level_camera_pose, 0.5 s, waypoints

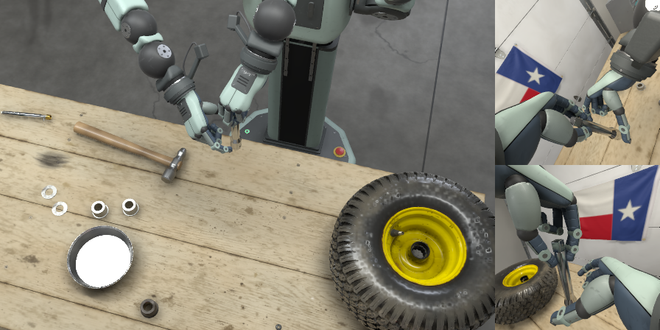R -50 949 593, 82 57 -8, -10 -1 -100, 48, tips 13 -4 105, 13 76 100, 5 37 62, -9 34 55. L -40 886 592, -3 100 -2, 58 3 82, 9, tips 13 -26 105, 20 -48 105, 5 -46 105, -8 -36 47. Camera 1271, -2 88 48, 100 2 0
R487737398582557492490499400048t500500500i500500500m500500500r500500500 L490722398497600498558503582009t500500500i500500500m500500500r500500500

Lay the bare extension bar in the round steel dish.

R492738398582556492490499400035t500510490i500491491m500500501 L490721398497600498558503582000t500490497i499505499m500505498
